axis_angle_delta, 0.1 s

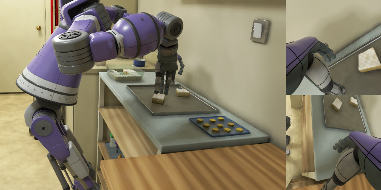R 236 -382 179, -15 -22 -97, 56 79 -26, 96, tips 15 -12 123, 23 106 124, 6 106 125, -10 40 66. L 542 167 113, 3 3 -100, -100 -2 -3, 69, tips 15 -5 124, 24 -89 125, 6 -89 125, -10 -41 66. Base. Camera -140 -1239 441, 33 90 -29, 94 -32 7

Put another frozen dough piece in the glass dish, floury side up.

right position: 0.0 0.0 0.0; rotation: 0.96 0.27 0.01 0.1; thumb: 0.0 0.0 0.0; index: -0.1 0.0 0.0; middle: 0.0 0.0 0.0; ring: 0.0 0.0 0.0
left position: 1.7 -5.3 -1.0; rotation: -0.38 0.36 -0.85 4.2; gripper: 6.9; thumb: 0.0 0.0 0.0; index: 0.0 0.0 0.0; middle: 0.0 0.0 0.0; ring: 0.0 0.0 0.0
base: 0.0 0.0 0.0
